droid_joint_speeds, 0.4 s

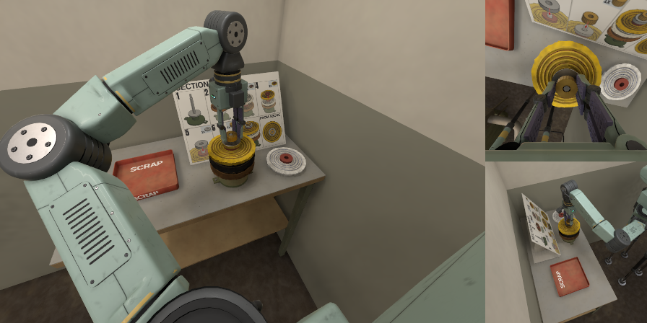R joints -26 110 69 95 67 108 -85, 650 -204 1012, 0 0 -100, 15 -99 0, 35. Torso joints 580. Camera 230 -37 1315, 66 -32 -68, -44 -90 0

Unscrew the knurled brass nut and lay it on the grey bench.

[0.00, -0.01, -0.01, 0.00, 0.01, 0.01, 1.57, 0.77, -0.002]
